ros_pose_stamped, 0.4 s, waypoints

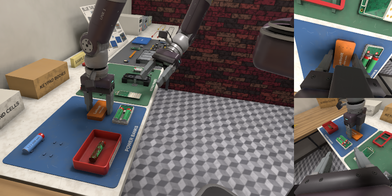R 429 175 101, -1 84 -55, 100 1 0, 68. L 501 351 15, -1 0 -100, -84 -54 0, 62. Base. Camera 16 665 395, 57 -65 -51, -73 -68 6
right_pose: {position: {x: 0.4286, y: 0.1748, z: 0.1010}, orientation: {x: -0.618, y: -0.626, z: -0.336, w: 0.337}}
right_gripper: {position: 0.0681}
left_pose: {position: {x: 0.5005, y: 0.3509, z: 0.0155}, orientation: {x: 0.879, y: -0.478, z: -0.003, w: 0.000}}
left_gripper: {position: 0.0618}
base: {forward: 0.0000, left: 0.0000, turn_left: 0.000}

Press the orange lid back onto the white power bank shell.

right_pose: {position: {x: 0.4283, y: 0.1746, z: 0.1011}, orientation: {x: -0.618, y: -0.626, z: -0.336, w: 0.337}}
left_pose: {position: {x: 0.5010, y: 0.3507, z: 0.0157}, orientation: {x: 0.879, y: -0.478, z: -0.003, w: -0.001}}
left_gripper: {position: 0.0218}
base: {forward: 0.0002, left: 0.0000, turn_left: 0.000}
